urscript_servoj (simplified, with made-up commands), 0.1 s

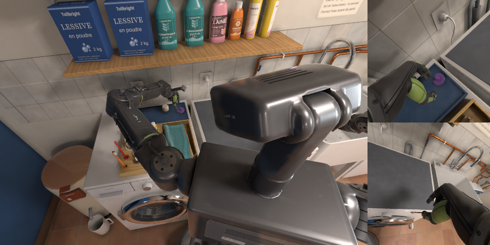R joints 49 79 -39 128 70 -70 50, 426 -286 213, 0 17 -98, 100 1 1, 13, tips 15 27 125, 15 67 126, 6 44 74, -9 40 66, -21 39 60. L joints 100 55 -122 75 86 -33 38, 616 390 102, 2 -13 -99, -99 -16 0, 41, tips 15 -19 124, 23 -76 125, 6 -73 125, -10 -40 66, -21 -39 59. Torso joints 466. Base. Camera -166 101 788, 67 21 -72, 26 -96 -5
right: servoj([0.8564, 1.3747, -0.6830, 2.2373, 1.2167, -1.2244, 0.8778])
right: rq_move(221)
right: set_thumb([0.015, 0.027, 0.125])
right: set_index([0.015, 0.067, 0.126])
right: set_middle([0.006, 0.044, 0.074])
right: set_ring([-0.009, 0.040, 0.066])
right: set_little([-0.021, 0.039, 0.060])
left: servoj([1.7456, 0.9569, -2.1359, 1.3021, 1.4977, -0.5762, 0.6715])
left: rq_move(147)
left: set_thumb([0.015, -0.019, 0.124])
left: set_index([0.023, -0.076, 0.125])
left: set_middle([0.006, -0.073, 0.125])
left: set_ring([-0.010, -0.040, 0.066])
left: set_little([-0.021, -0.039, 0.059])
set_torso([0.466])
set_base([0.000, 0.000, 0.0000])

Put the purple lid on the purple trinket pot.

right: servoj([0.8558, 1.3766, -0.6827, 2.2387, 1.2177, -1.2226, 0.8783])
right: rq_move(222)
right: set_index([0.015, 0.066, 0.126])
right: set_middle([0.006, 0.043, 0.073])
right: set_little([-0.021, 0.039, 0.059])
left: servoj([1.6939, 0.8511, -2.1355, 1.1891, 1.4694, -0.5767, 0.6778])
left: rq_move(157)
left: set_thumb([0.015, -0.020, 0.124])
left: set_index([0.023, -0.073, 0.125])
left: set_middle([0.006, -0.073, 0.126])
left: set_ring([-0.010, -0.040, 0.067])
set_base([0.000, 0.000, -0.0002])
